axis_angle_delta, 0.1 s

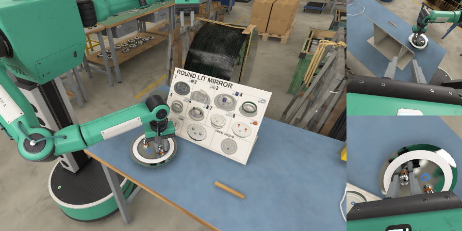R 646 -59 53, 1 0 -100, -79 -62 -1, 23. L 573 372 414, 32 -70 -64, -90 -43 1, 33. Base. Camera 949 -536 686, -35 69 -63, 90 44 -2

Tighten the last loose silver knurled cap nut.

right position: -0.1 0.0 0.0; rotation: 0.02 0.02 -1.00 28.6; gripper: 1.5
left position: 0.0 0.0 0.0
base: 0.0 0.0 0.0
